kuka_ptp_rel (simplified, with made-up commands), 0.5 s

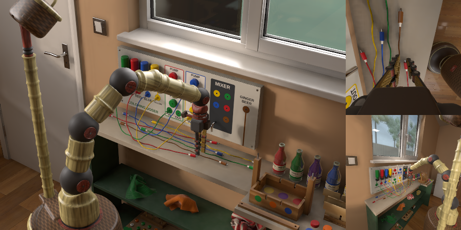R joints -2 13 29 79 0 58 64, 647 27 45, 1 0 -100, -88 -48 -1, 20. Torso joints 16. Base. Camera -512 -1530 1346, 47 73 -50, 84 -54 0

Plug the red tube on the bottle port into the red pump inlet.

PTP_REL {A1 -2.74, A2 -2.50, A3 1.69, A4 3.56, A5 0.09, A6 -2.35, A7 -2.48}
